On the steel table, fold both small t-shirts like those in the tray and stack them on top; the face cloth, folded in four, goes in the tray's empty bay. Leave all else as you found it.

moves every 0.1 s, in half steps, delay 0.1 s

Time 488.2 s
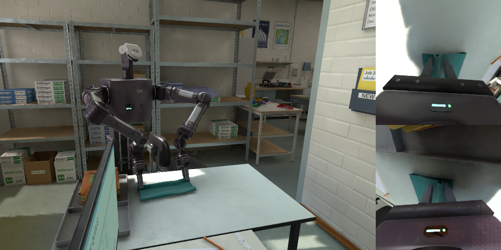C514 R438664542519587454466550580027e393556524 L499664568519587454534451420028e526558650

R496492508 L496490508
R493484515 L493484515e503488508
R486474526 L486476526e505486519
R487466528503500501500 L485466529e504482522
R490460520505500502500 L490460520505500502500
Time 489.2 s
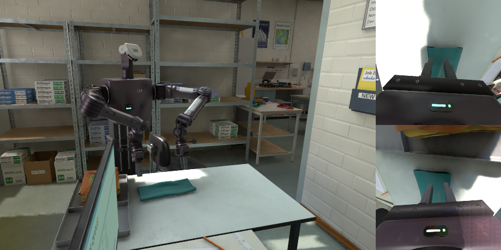C514 R436648549515592465464538585028e388548521 L497648574515592465535462415028e527549653

hold
L500498500500500500500
hold
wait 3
L497500499
hold
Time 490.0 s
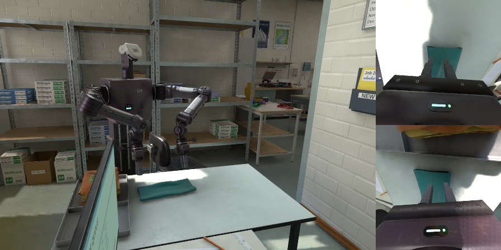C514 R436647549514593465464538585028e388547521 L497647574514593466536463415028e527548652

R497500499
hold
hold
R500498500500498500516 L496498501500498500516
R503498497503496501500 L494498502501496502500
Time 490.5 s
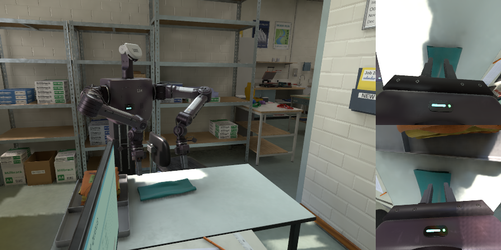C514 R436647549514593465464538585028e388547521 L497647574514593466536463415028e527548652

R510496492503494501500 L490496502501494502500
R515496488503490501500 L487496500501490502500
R519496482503484501500 L483496500501484504500
R525496476505480502500e480484492 L480496499502480506500
R530496472508476504500 L477496500503478508500
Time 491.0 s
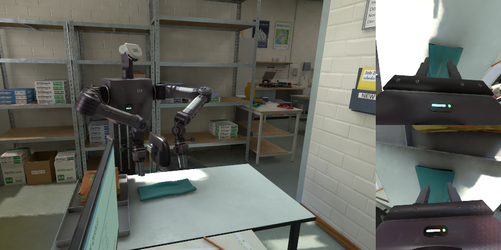C514 R439647546516594468456535583044e385546520 L494647574515593467544464418044e526549650

R532496471508472504500 L475496501505474507500e492500460
R536494470508468504500 L473496501505470507500
R536496470508466504500 L470496500503468509500
R537496474508466504500 L470498500503468509500
R537496478508466504500 L472498499503470509500
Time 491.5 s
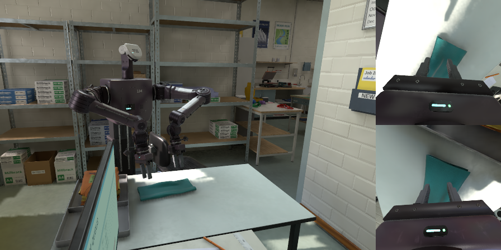C514 R450646536519596482431526567044e380542519 L487646574515596476569472433044e524550639

R536498483508466504500 L473498497503468509500
R534498488508466504500 L474500499505468509500
R530498494508466505500e526492508 L474498499505468509500
R527498499506468506500e529492509 L476498498503468509500
R527500503504468505500e536496512 L477500496501468508500e489504476
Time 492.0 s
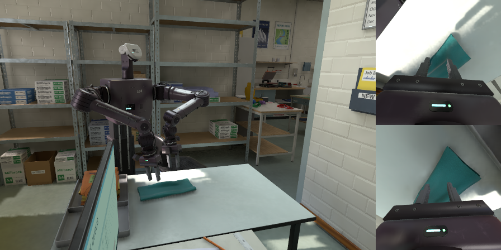C514 R460646532518598496412518543044e385541520 L480646573513598484588481457044e521553631

R527502503500468506500 L477504496501468508500e491494476
R527504503500468506500 L479504489498468507500e488490472
R523508504501468508500 L480508486498468507500e486498473
R521510505499468509500 L479510482498468507500e487510477
R523512504498468507500 L481512482501468508500
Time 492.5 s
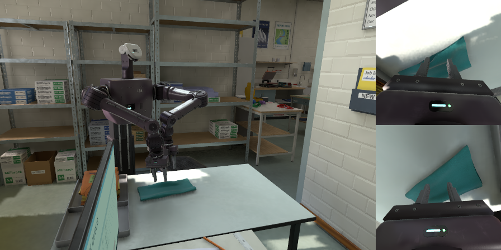C514 R467648532511599502402511514044e397540525 L474647570510599487598488487044e517553624

R523514504500468506500 L482514479501468508500
R520516503500468506500 L482516475498470507500
R517516505500470506500 L482518475498470507500
R515516505500472506500 L485516476498472507500
R514514503499476504500 L488514479498476505500
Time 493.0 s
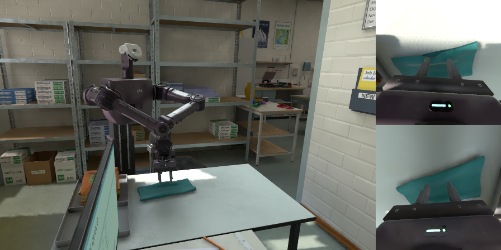C514 R473652533504600505401505486044e406542530 L470652564506599490599495514044e514558620

R511514502498480505500 L491512482499480504500
R508510504499482504500e526522518 L491510486499484504500
R503508503501486502500e514522510 L492508490499486503500
R501504502501492502500e510514511 L495504491499490503500
R501502502498496501500 L496502495
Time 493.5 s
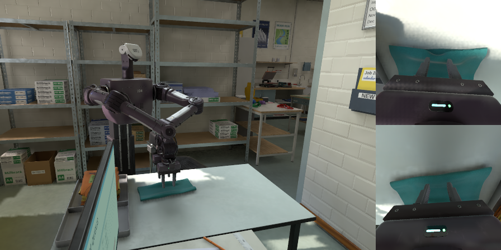C514 R476656533499600505406501467044e413546535 L467656559504599490594500533044e511562617

R500500500498498501500 L498500501500498500500
R498498501
hold
hold
hold
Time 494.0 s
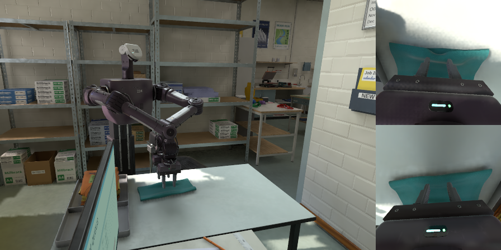C514 R476656534498600505406500465044e414546536 L467656558503599490594500535044e511562617

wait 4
R499502503 L501502502
R499508503 L502508499
R497516503 L501516497e495498493
R498520505 L501520497500502500500e495494491
R498522505 L501522497e494504494
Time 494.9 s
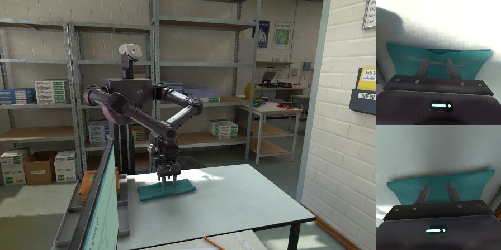C514 R477659534498600505406500465044e415548537 L468659558503599490594500534044e510562616

R498522505500502500500e504528505 L501522497e492510496
R497520503e501532504 L500522500e492512496
R496520501e502528506 L500520500e496510499
R498518501 L498518501
R499516503 L498516501
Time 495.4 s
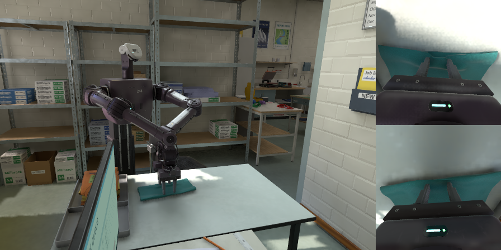C514 R476665534498600505406500466044e415554537 L468665557503599490594500534044e509564616

R498512501 L499512503
R496512499 L499510503
hold
hold
R496506499500500500497 L499506503500500500497
hold
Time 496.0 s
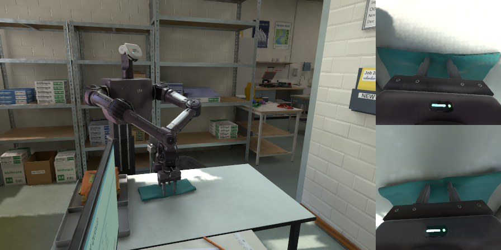C514 R477666535498600505406500466043e415555538 L468666557503599490594500534044e508565615

L499506503
R496506499500500500497 L499506503500500500497
hold
R496504499500500500497 L499506503502500499497
hold
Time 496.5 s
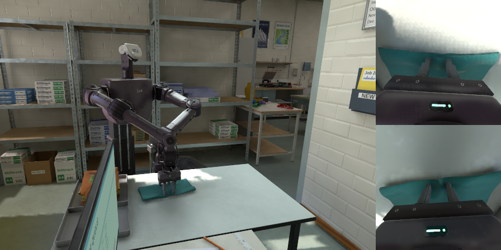C514 R477666535499600505406500466035e415555538 L468666557504599490594500534036e508565615

R496506499500500500497 L499506503500500500497
hold
R496504501500500500497 L499506504500500500497
hold
R498506501500500500497 L499506504502500499497
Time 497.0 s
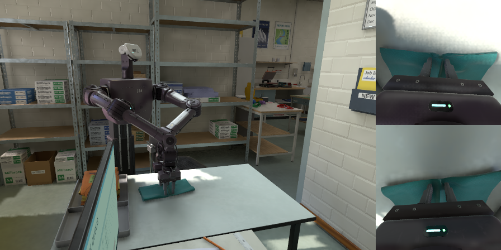C514 R477666535499600505406500466030e415555538 L468666557503599489594500534032e508565616

hold
R496504501500500500497 L501506504500500500497
hold
R498506501501500502497 L499506504502500499497
hold
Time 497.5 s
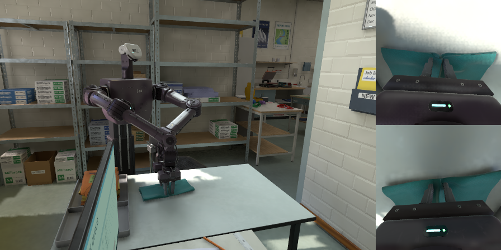C514 R477666535499600505406500466024e415555538 L468666557503599489594500534025e508565615

R496504501500500500497 L499506504500500500497
hold
R496506501500500500497 L499506504502500499497
hold
R496506499500500500497 L499508504502500499497
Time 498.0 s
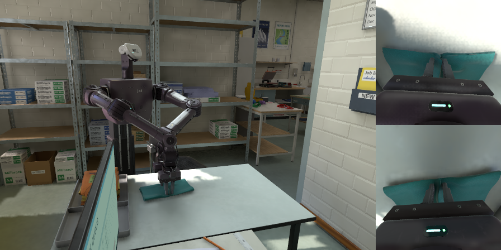C514 R477666535498600505406500466020e415555538 L468666557504599490594500534021e508565615

hold
L499506504500500500497
hold
L499508504502500499497
hold
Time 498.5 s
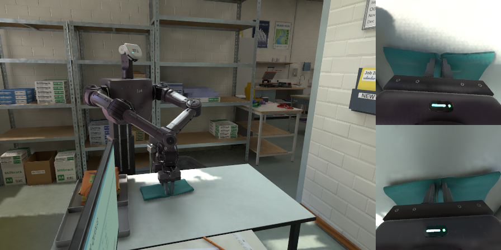C514 R477666535498600505406500466019e415555538 L468666557504599489594500534017e509565616

hold
R496504501500500500494 L499506504500500500494
hold
L499506504502500499496
hold
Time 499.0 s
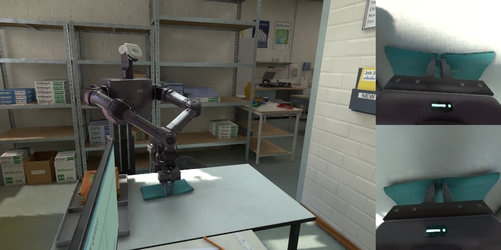C514 R477666535498600505406500466019e415555538 L468666557504599489594500534013e508565615

R496504501500500500495 L499506504501500502496
L499506504501500502504
R498506501500500500496
L499506504502500499504
hold
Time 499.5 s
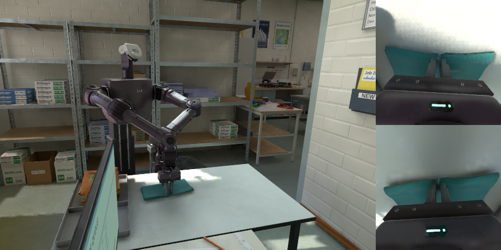C514 R477666535498600505406500466011e415555538 L468666557503599490594500534012e508565616

hold
R498506501500500500496
R498504501500500500504
R496502501500500500504 L499502504
R496500501 L499500504
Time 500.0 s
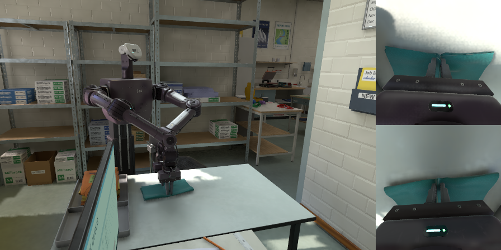C514 R477666534498600505406500466009e415555538 L468666557503599490594500534012e508565615

R496494501 L499496504
R496488501 L499488504
R498480501500500500504 L499478504
R498470501 L497470503
R498462501500500500504 L497464503
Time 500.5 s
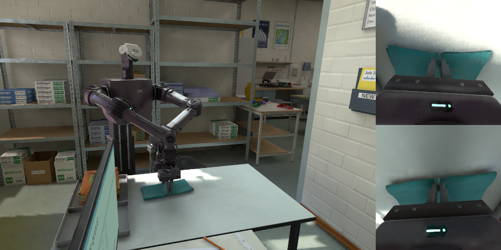C514 R477664535498600505406500466007e414553537 L468663557503599490594500534012e509564616

R497460499 L499462503e506476500
R497468499 L499468503
R497478499 L499478503
R498488501 L497490503
hold
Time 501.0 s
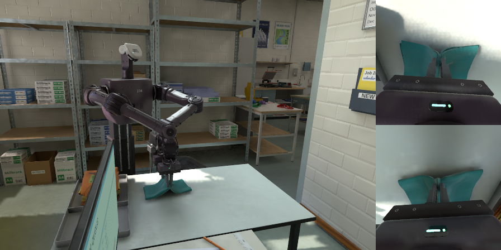C514 R476655535498600505406500466007e412547535 L468655558503599490594500534011e511559616

hold
hold
R497496499498500501505 L498496501
R497490499 L498490501
R498484501 L499484503
R498476501 L499478503
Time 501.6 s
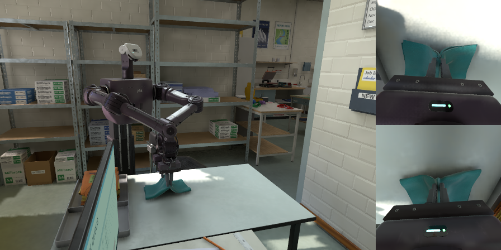C514 R476654534498600505406500466007e412547535 L468654557503599490594500534011e511559616

R498468501 L497470503
R498464501 L497462503
R497458499 L498458501
R496452501 L499454503e503462497
R498448501 L499450503e503452497
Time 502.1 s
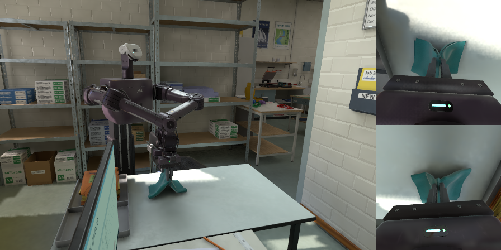C514 R476645534498600505406500466007e411542533 L468645557503599490594500534011e512555617

R498450501 L497450503500502500500e501456497
R498454501501504497500e501490502 L499456503500504500500e499458496
R497460499501508497500e492478496 L501462502501508497500e495456498
R497466492501512496500 L505466496501512496500e494462494
R500468487501518496500 L510470492502518495500e491464493
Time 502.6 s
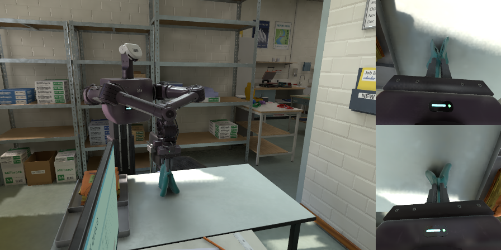C514 R477633534499600505405501469007e408534532 L469633557504599490595499531011e512542616

R500472481501520496500 L517472488502520495500e489458493
R500476477500522494500 L520474484502520495500e489468493
R502476476502522493500 L523476481502522493500e494486496
R501478474501524491500 L524478478501524491500
R504478469500528489500 L528480473498528490500
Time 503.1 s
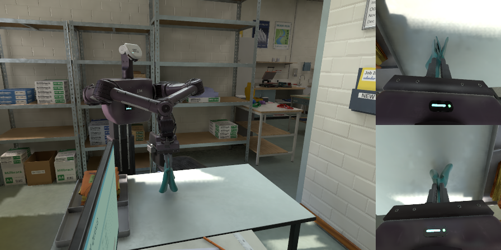C514 R477626529505600506401506487007e402532529 L474625553507599490599494513011e510533615

R507480466500532487500 L533480467498532488500
R509482461500534487500 L539480460499534485500
R512482457500534487500 L542482457499534485500
R513484459500534487500 L543484455498534488500
R514486463500532487500 L546484456497534486500
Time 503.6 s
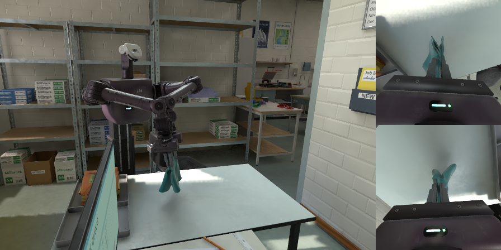C514 R480620517519598502404518520007e394533524 L484620541515598485596482480011e507528613

R514488469497530486500 L545486460497532486500e488488491
R516488473493530488500 L545488465495530487500e492488496
R519488476494528489500 L543490467493528488500e498494501
R522490479494526489500 L545492471491526488500e501496502
R524492483492524490500 L544492474492524490500e503500503
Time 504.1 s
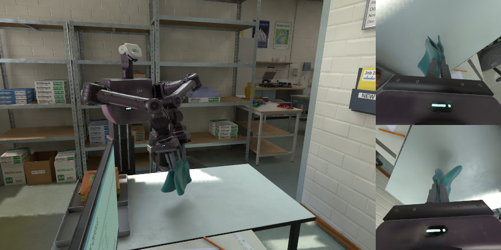C514 R485617508530595492416530545007e392535523 L496617530521595476584470455011e506525613

R522494486492524490500 L541492477495522491500e503502503
R519494489495520491500 L534494481495518491500
R514496493495516493500 L529494485495516493505
R511496496496512495500 L522496490496514495500
R509496497499510496500 L517498494496510495500
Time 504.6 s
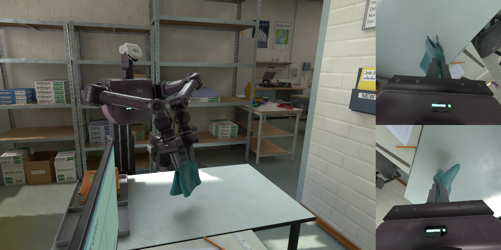C514 R490616505534592481428538557006e394536524 L505616524523592468573462442010e507525614

R506498498499508498500 L511498496499506496500
R502498499497504499500 L506498498499504498500
hold
hold
hold
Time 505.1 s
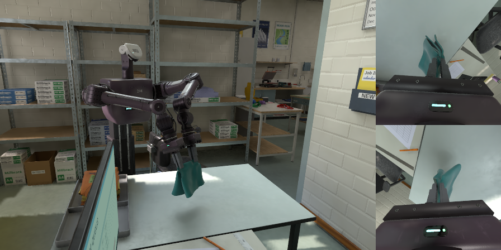C514 R492616504535591478432541561006e395536524 L509616522523591465568460439010e508525615

hold
hold
hold
hold
hold
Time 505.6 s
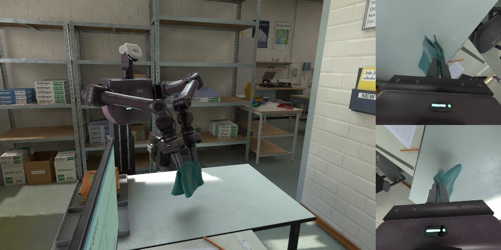C514 R492616504535591478432541561006e395536524 L508616522523591465568460439010e508525615

hold
hold
hold
hold
hold
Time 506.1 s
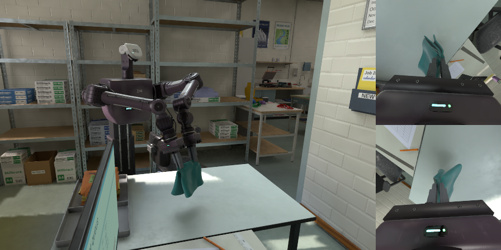C514 R492616504535591478432541561006e395536524 L508616522523591465568460439010e508525615

hold
hold
hold
hold
hold
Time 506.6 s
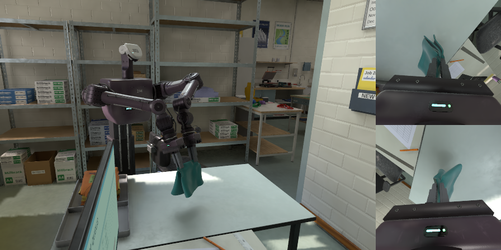C514 R492616504535591478432541561006e395536524 L508616522523591465568460439010e508525615

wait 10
B500500495
B499499484
B498498470
B497497458
B497496447
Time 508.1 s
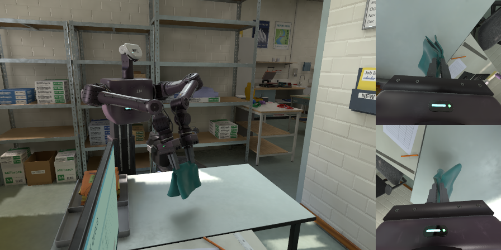C514 R486616500533591476434540564006e389536525 L503616517521591464566460436010e506525610

B496495438
B496495432
R497498503500502500505 B495495429
B495495427
R499498504500500500500 B495495428
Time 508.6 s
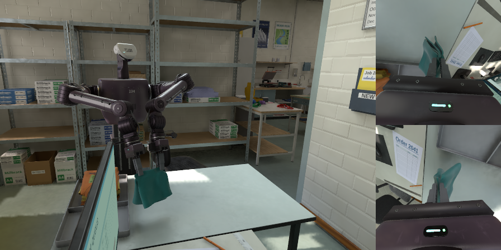C514 R440616482526591468454540579006e351536533 L462616494511591460546460421010e488525580

B496495432
B496496438
L501500502500500500505 B497496447
L503500503 B498497457
B498498469
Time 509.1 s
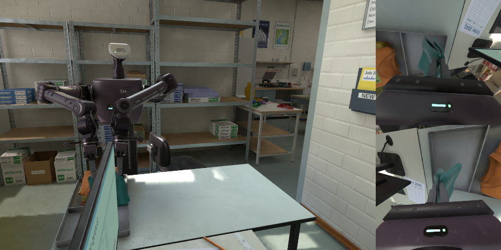C514 R401616477518591463473540587006e329536544 L424616484502591458527460413009e472525564

B499499483
hold
hold
hold
hold
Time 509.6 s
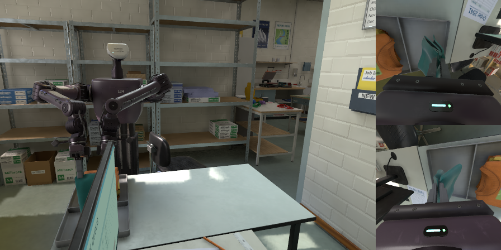C514 R391616477516591462478540589006e322536548 L414616482499591458522460411009e466525559

hold
L499496503499502498500
hold
hold
hold
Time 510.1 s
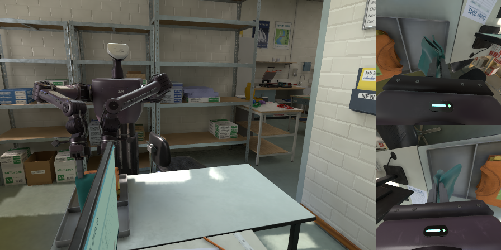C514 R391616477516591462478540589006e323536548 L415616482499591458521459411009e466525559

hold
hold
hold
hold
hold
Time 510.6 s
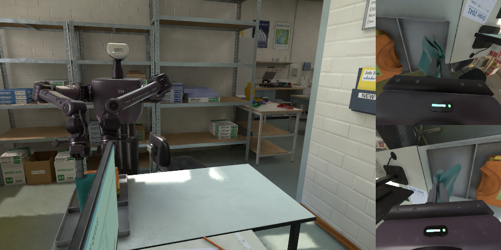C514 R391616477516591462478540589006e323536548 L415616482499591458521459411009e466525559

hold
hold
hold
hold
hold
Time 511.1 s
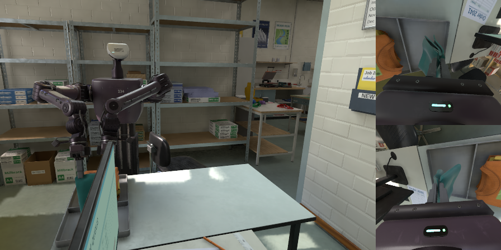C514 R391616477516591462478540589006e323536548 L415616482499591458521459411009e466525559

hold
R501498497 L501498497
R502500489497500499500 L504500488497500499500
R506502475495500498500 L506502475495500498500
R508502463493500498500 L508502463493500498500
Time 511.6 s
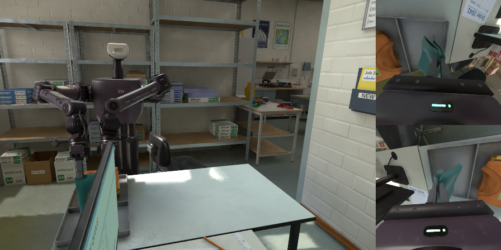C514 R391616474516591461478542588006e324537548 L415616480500590457521458412009e465526559

R511504454490500497500 L513504453490500497500
R513508447488500496500 L514508446488500496500
R513510442486500497500 L513510442486500497500
R513512442483500495500 L514512444483500495500
R511512449482500496500 L512512451482500496500
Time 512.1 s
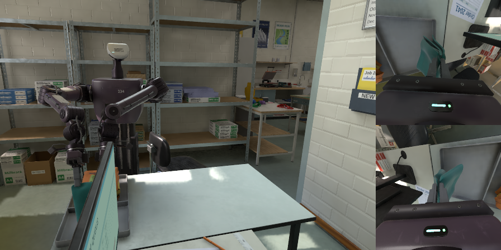C514 R394618461519587454479549584006e331541547 L418618467502586450520450416009e460531557

R508514457482500496500 L510514456482500496500
R506514464483500495500 L509514465483500495500
R505516473483500495500 L507518472483498495500
R503516480483500495500 L505518479483498495500
R502520487483500495500 L502518489483500495500
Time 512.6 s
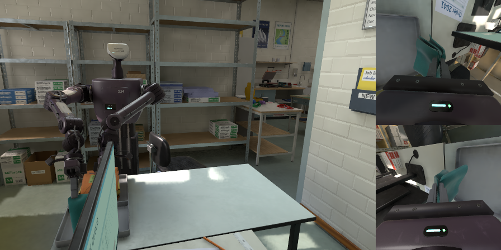C514 R397624448522577440481564575005e336549547 L420624454506576436519436425009e456539555

R501520496486500497500 L501520497486500497500
R498524507490500497500 L500524506491500499505e508538497
R494526519495500498505e490514502 L496528518496500499500e513540500
R494530530e486508503 L496530529
R493524534 L493524532
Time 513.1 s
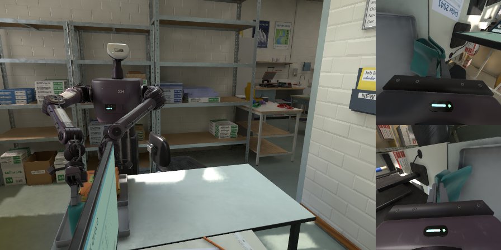C514 R396630448524571434483570569005e332553547 L420630454507571430517430431009e458545555

R491520535 L491520535
R490512531 L493514532
R491508529503498501500 L493508528503500501500
R494506524 L494504524
R494502519 L496502518
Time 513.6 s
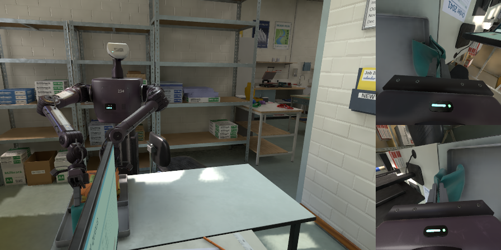C514 R394636456524571434482570569005e325553548 L418636462507571430518430431008e462546555

R497500514 L498500513
R499498509 L500500511
hold
R499498504
L501498502
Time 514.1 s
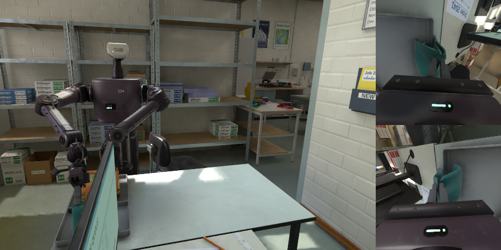C514 R394636459524572435482570569005e323553548 L418636465507571430518430430008e463545555

hold
hold
hold
R501496502
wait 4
R500498506 L499498504
R497498510502500499500 L499498509502500499500
R497496514503502501500 L497498514504500501500
R496496518505500502500 L494498519505498502500
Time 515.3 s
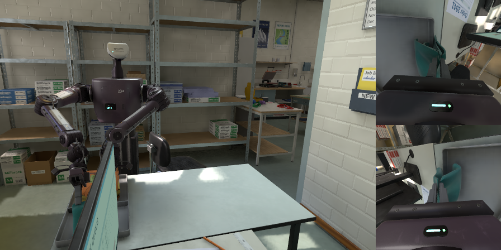C514 R394636460524572435482569570005e323552548 L417636466507572431517431430008e463545556

R494500525507500502500 L494498525505498502500
R492500531507500502500 L494498530507500502500
R489502534510500503500 L491500535510500503500
R490504538514500503500 L490504538512500504500e500496500
R491510539517500505500 L492510537517500505500
